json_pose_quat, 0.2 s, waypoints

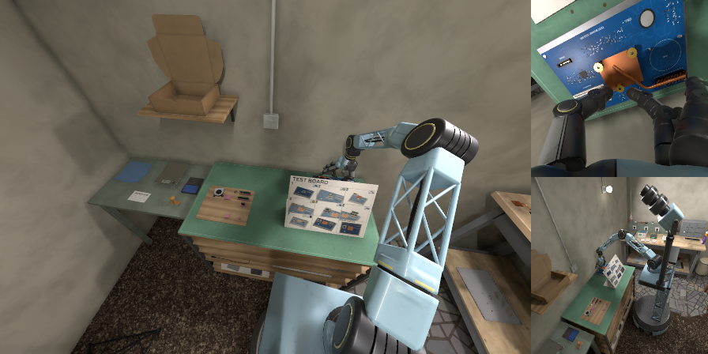R 866 -41 899, 0 1 -100, 33 94 1, 21, tips 0 -23 176, 30 112 167, 0 22 178, -30 111 167. Base. Head 15 48. Camera 17 224 1741, 65 17 -74, 26 -97 0
{"arm": {"position": [0.866, -0.041, 0.899], "rotation": [0.001, -0.166, -0.986, -0.004], "gripper": 0.021, "thumb": [0.000, -0.023, 0.176], "index": [0.030, 0.112, 0.167], "middle": [0.000, 0.022, 0.178], "ring": [-0.030, 0.111, 0.167]}, "base": [0.000, 0.000, 0.000], "head": [0.260, 0.836]}

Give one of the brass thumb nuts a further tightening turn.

{"arm": {"position": [0.865, -0.041, 0.909], "rotation": [0.002, -0.166, -0.986, -0.004], "gripper": 0.022, "index": [0.030, 0.123, 0.159], "ring": [-0.030, 0.122, 0.159]}}
